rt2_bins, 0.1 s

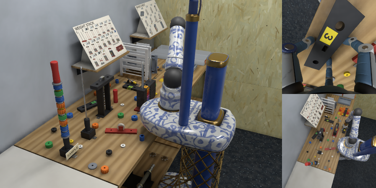R 187 -318 15, 0 -1 -100, 100 8 0, 76, tips 0 -48 147, 38 23 147, -38 23 147. Base. Camera -383 1286 955, 40 -79 -46, -90 -45 0

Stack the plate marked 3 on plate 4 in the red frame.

0 128 128 128 128 128 128 148 128 132 128 126 127 128 128 128 128 128 128 128
